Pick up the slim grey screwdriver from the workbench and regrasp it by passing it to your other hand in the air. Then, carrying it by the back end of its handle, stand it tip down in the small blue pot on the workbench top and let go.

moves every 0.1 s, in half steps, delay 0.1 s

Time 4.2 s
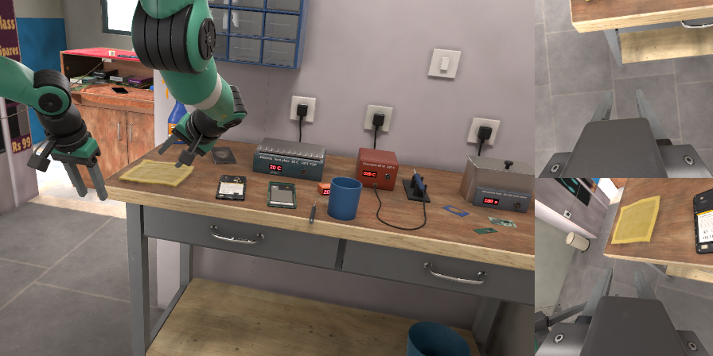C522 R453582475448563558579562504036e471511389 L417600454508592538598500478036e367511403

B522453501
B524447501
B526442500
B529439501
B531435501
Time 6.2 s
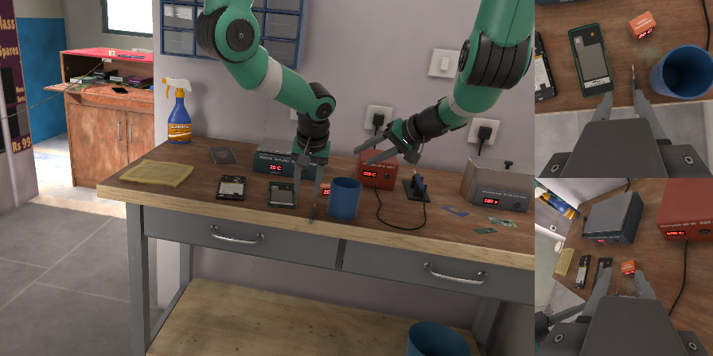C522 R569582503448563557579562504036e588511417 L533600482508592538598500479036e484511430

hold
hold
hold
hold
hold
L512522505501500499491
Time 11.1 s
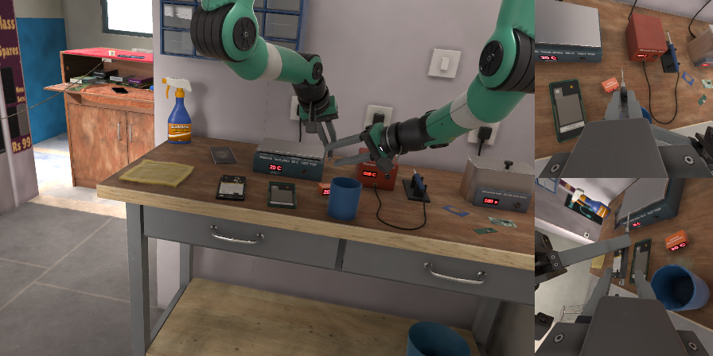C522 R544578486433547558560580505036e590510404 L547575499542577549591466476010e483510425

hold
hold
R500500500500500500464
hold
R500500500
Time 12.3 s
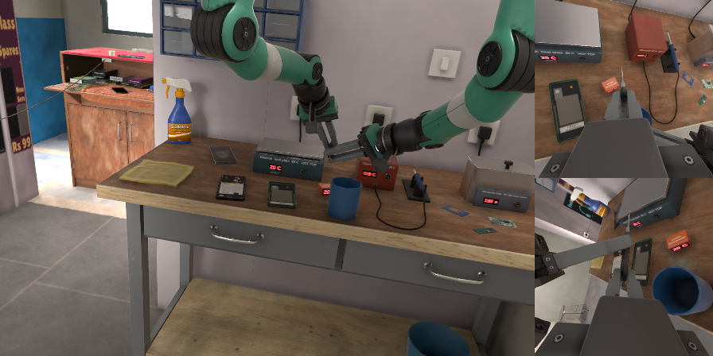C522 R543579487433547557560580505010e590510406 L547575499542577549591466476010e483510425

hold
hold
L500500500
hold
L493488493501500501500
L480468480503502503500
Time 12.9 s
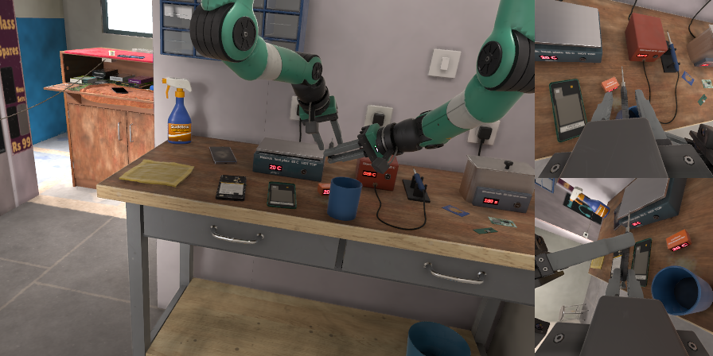C522 R543579487433547557560580504010e590511406 L547575499542577549591466476036e483510425

R501498499496504504500 L463456472505504510500
R503496497488508511500 L452458476509508516500
R505492497481514518500 L445472486513512525500
R507490495474520525500 L443486497517514532500
R507488495470524530500 L442494505519516536500
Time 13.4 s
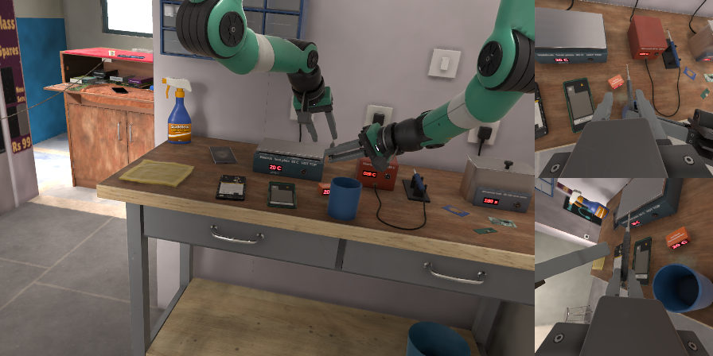C522 R543578487433547557557582499010e590510405 L541569495538577551592473472036e478508419

R508486494468526533500 L442498510521518540500
R508484494466526534500 L444498512519516539500
R510484495466526534500 L450500511516516536500
R508484497466524534500 L462500509513512528500
R507484495466524534500 L476500508
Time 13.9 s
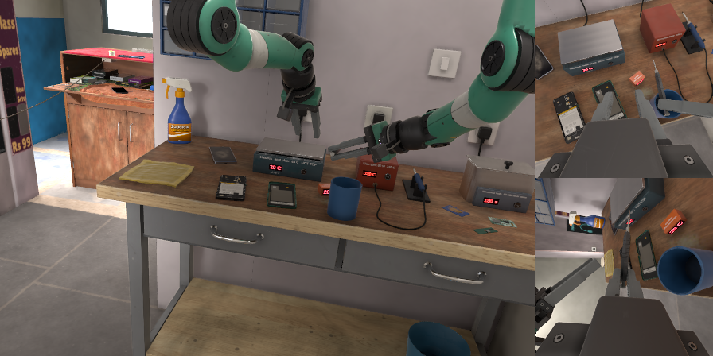C522 R545576486433545559537589473010e590510402 L530568497525579557592500460036e476507416

R508484494466524534500 L489500503
R507486493466524534500
R508486494466524534500
R507484495466524534500
R508484494466524534500
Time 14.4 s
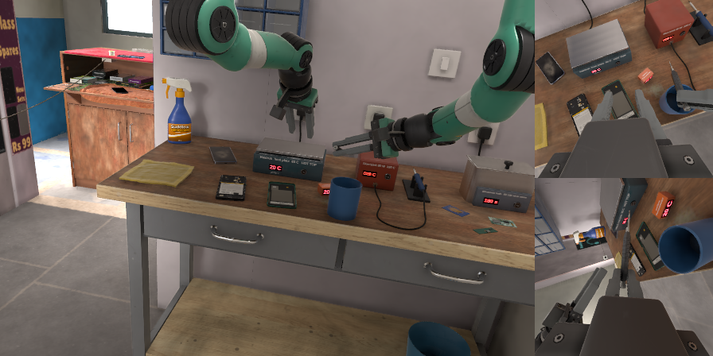C522 R546573485432543560510586450010e589510400 L527568497521578558590508457036e476507416

R507484493466524534500
R507486493466524534500
R507486493466524534500
R508484494465524536500
R507484493464522535500
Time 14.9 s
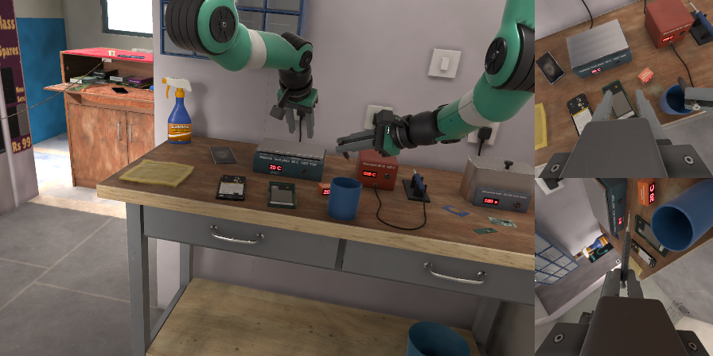C522 R548570484432541561483571432010e588509397 L527568497521578558590508457036e475507416

R507484493464522535500
R505484494466522534500
R507484493466522534500
R507484493466522534500
R507486493468522533500
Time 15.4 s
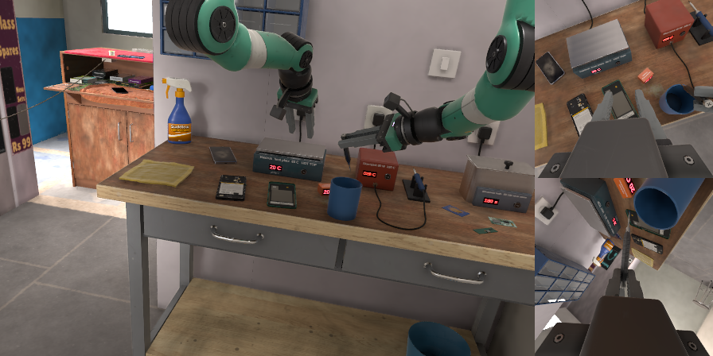C522 R549567482432540561458547423010e587508394 L527568497521578558590508457036e476507416

R505486494469520531500
R504490496476516524500
hold
hold
hold
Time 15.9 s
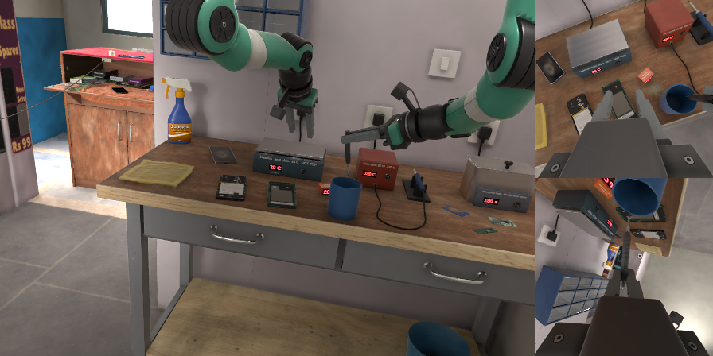C522 R550565481432539562442523422010e586508392 L527568497521578558590508457036e476507416

hold
hold
R499524499
R496550496500498503500
R496576496
R496588496
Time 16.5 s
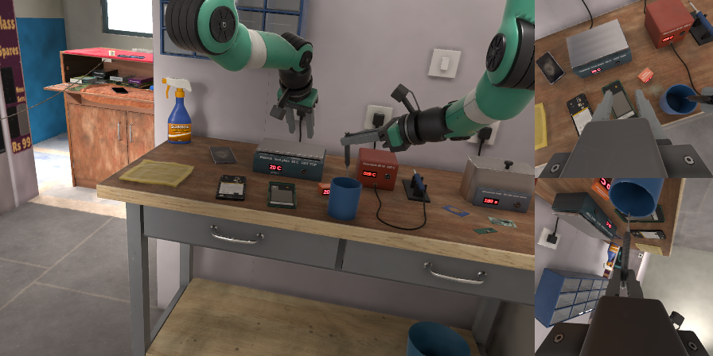C522 R550567481432539562441522422010e586508393 L527568497521578559590508457036e475507416

R496586496
R496578496500500500500
R497564497
R499552499
R499540499
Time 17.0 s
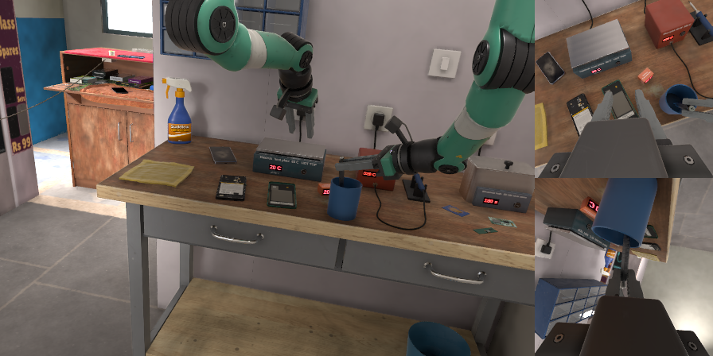C522 R549582480431537562441521422010e588511406 L527568497521578559590508457036e475507416

R500530497
R500522497
R501516499
R500512500
hold
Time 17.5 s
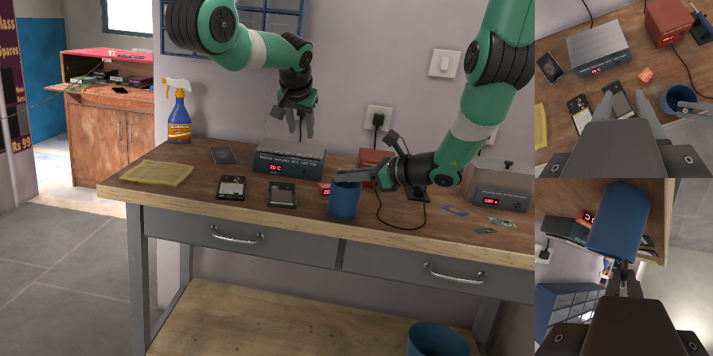C522 R549588480431537562441521422010e589511415 L527568497521578559590508457036e475507416

hold
hold
hold
R500500500500500500526
hold
hold
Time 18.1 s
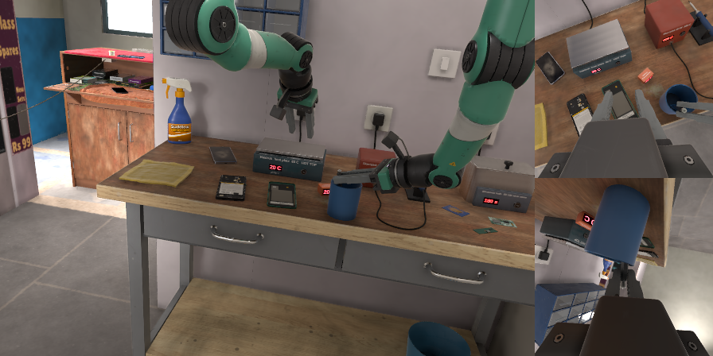C522 R549589480431537562441522422011e589511417 L527568497521578559590508457036e475507416

hold
hold
R500500500
R501498499
R505486491500502497500
R512472481
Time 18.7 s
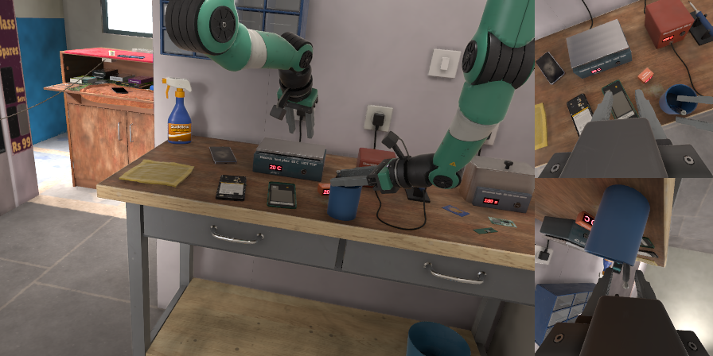C522 R549589480431537562441522422036e589511417 L527568497521578559590508457036e475507416

R524462468500506492500
R536458460498510487500
R550462453493514481500
R560464449490520475500
R565468448487524470500
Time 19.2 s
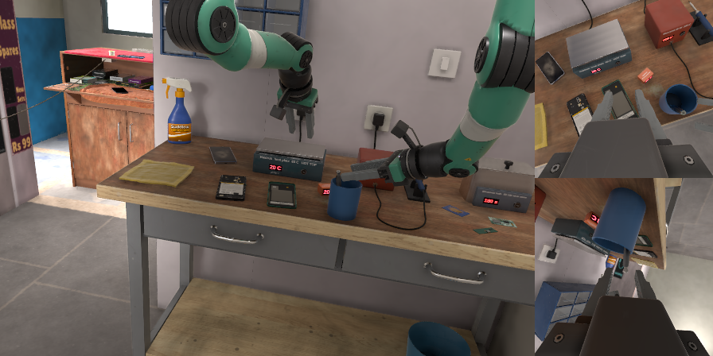C522 R554583474437544564440524424036e585509399 L527568497521578558590508457036e476507416

R567470450486526468500
R561472456486526471500
R552474466489522477500
R534480477493516483500
R519488488
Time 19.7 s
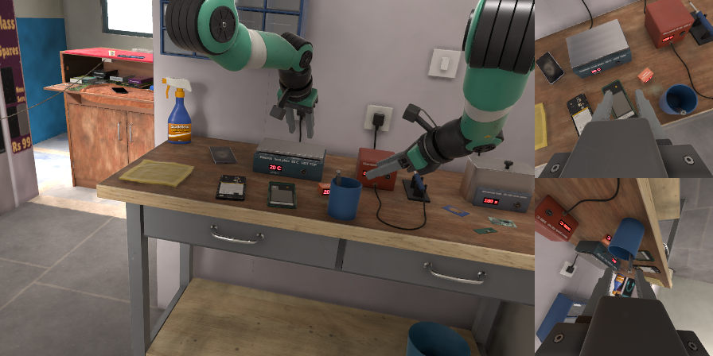C522 R566577465457560568433530432036e571502383 L527568497521578558590508457036e476507416

R508496494498504496500
hold
hold
R500500500
hold
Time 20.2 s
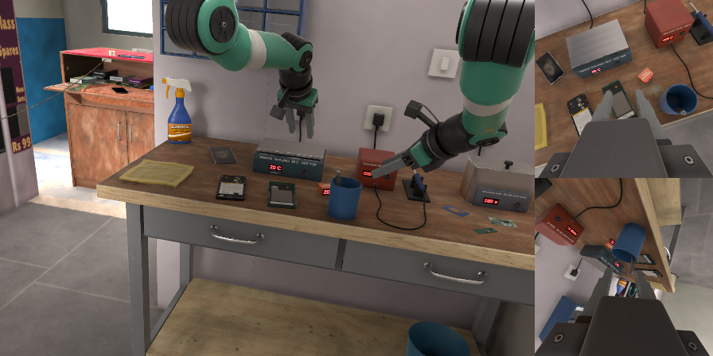C522 R568576464461562568432531433036e567500381 L527568497521578558590508457036e475507416

hold
hold
hold
hold
hold
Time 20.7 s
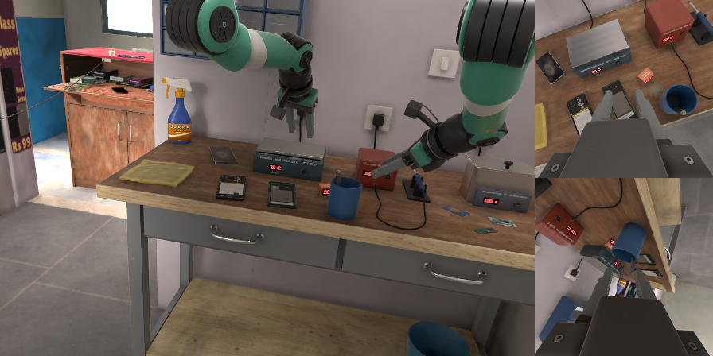C522 R568576464461562568432531433036e568500381 L527568497521578558590508457036e475507416

done
